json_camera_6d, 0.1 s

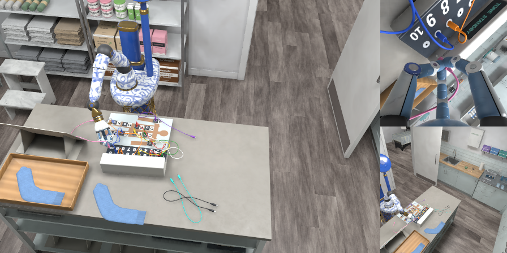R -500 107 2090, 32 94 13, 31 2 -95, 1, tips 0 -6 143, 10 1 144, -10 1 144. Base. Camera 1796, 1 -65 -76
{"arm": {"position": [-0.500, 0.107, 2.090], "rotation": [0.896, -0.346, 0.279, 0.306, 0.024, -0.952], "gripper": 0.001, "thumb": [0.000, -0.006, 0.143], "index": [0.010, 0.001, 0.144], "middle": [-0.010, 0.001, 0.144]}, "base": [0.000, 0.000, 0.000]}

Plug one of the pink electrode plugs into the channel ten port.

{"arm": {"position": [-0.500, 0.123, 2.106], "rotation": [0.897, -0.343, 0.277, 0.302, 0.019, -0.953], "gripper": 0.017, "thumb": [0.000, 0.011, 0.132], "index": [-0.017, -0.010, 0.124], "middle": [0.017, -0.010, 0.124]}, "base": [0.000, 0.000, 0.000]}
